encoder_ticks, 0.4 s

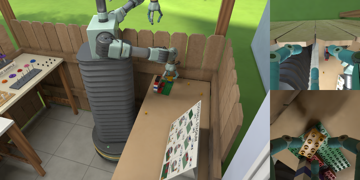R joints 75 -3 -110 63 -118 79 -43, 508 64 60, 0 0 -100, 2 -100 0, 54, tips 0 -35 136, 30 18 136, -30 18 136. L joints 110 54 -75 117 -122 146 21, 381 271 477, -1 0 -100, 99 17 -1, 60, tips 0 38 146, 33 -19 147, -33 -19 147. Torso joints 483. Base. Camera 247 -1236 1014, -3 77 -64, 100 -1 -5
2906,2011,799,2768,708,2944,1560,54,0,-35,136,30,18,136,-30,18,136,3301,2664,1195,3376,658,3706,2284,60,0,38,146,33,-19,147,-33,-19,147,483,0,0,2048

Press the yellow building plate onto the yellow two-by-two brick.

2894,2005,796,2751,706,2935,1556,54,0,-36,136,30,18,136,-31,18,136,3301,2664,1195,3376,658,3706,2284,60,0,37,146,33,-19,146,-33,-19,146,483,0,0,2048
